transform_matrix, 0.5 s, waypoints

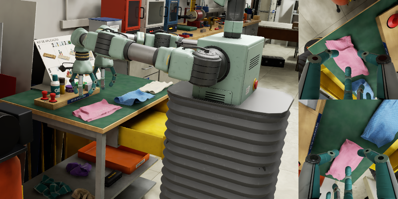R 645 -96 905, -3 0 -100, -100 0 3, 54, tips 0 -35 147, 31 17 147, -31 18 147. L 644 67 904, -2 0 -100, 100 0 -2, 54, tips 0 35 146, 31 -18 146, -30 -17 147. Base. Camera -316 1279 1382, 44 -85 -31, -88 -48 6
right matrix: 0.000 -1.000 -0.029 0.645 -1.000 0.000 -0.001 -0.096 0.001 0.029 -1.000 0.905; gripper: 0.054; thumb: 0.000 -0.035 0.147; index: 0.031 0.017 0.147; middle: -0.031 0.018 0.147
left matrix: 0.002 1.000 -0.024 0.644 1.000 -0.002 0.003 0.067 0.003 -0.024 -1.000 0.904; gripper: 0.054; thumb: 0.000 0.035 0.146; index: 0.031 -0.018 0.146; middle: -0.030 -0.017 0.147
base: 0.000 0.000 0.000

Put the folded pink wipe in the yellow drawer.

right matrix: 0.000 -1.000 -0.030 0.645 -1.000 0.000 -0.001 -0.093 0.001 0.030 -1.000 0.858; gripper: 0.055; thumb: 0.000 -0.035 0.146
left matrix: 0.002 1.000 -0.024 0.645 1.000 -0.002 0.003 0.069 0.003 -0.024 -1.000 0.857
